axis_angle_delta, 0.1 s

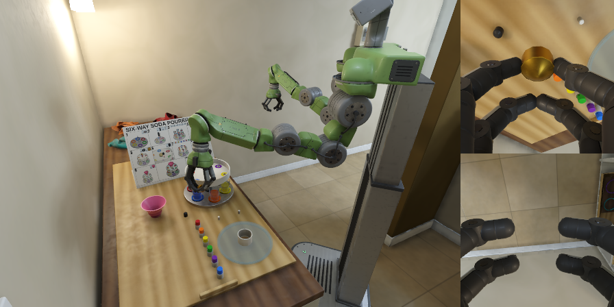R 494 -479 194, 0 0 -100, 75 66 0, 34, tips 19 -25 130, 18 25 130, -18 24 130, -18 -25 130. L 551 438 161, -1 22 -98, -100 -4 0, 24, tips 19 20 146, 18 -20 146, -18 -7 142, -18 6 142. Base. Camera 139 1122 719, 34 -82 -46, -93 -38 -1

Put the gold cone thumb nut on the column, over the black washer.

right position: 0.1 0.0 0.0; gripper: 3.4; thumb: 0.0 -0.1 0.0; index: 0.0 0.1 0.0; middle: 0.0 0.0 0.0; ring: 0.0 0.0 0.0
left position: 1.2 -4.4 2.2; rotation: 0.01 0.05 1.00 11.7; gripper: 0.9; thumb: 0.0 -1.1 -0.4; index: 0.0 1.6 -0.6; middle: 0.0 0.3 -0.1; ring: 0.0 -0.4 -0.1
base: 0.0 0.0 0.0
